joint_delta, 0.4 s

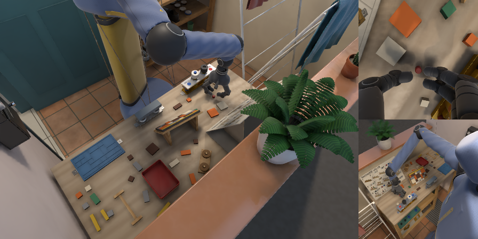R joints 86 46 -118 111 -63 -10 -24, 618 -269 24, -6 1 -100, -100 5 6, 21, tips 0 -23 159, 15 21 160, -15 21 160. Torso joints 810. Base. Camera 721 -1112 1009, -19 51 -84, 93 36 1

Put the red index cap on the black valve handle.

R494498499494505497496501t500500500i500500500m500500500 B500500500
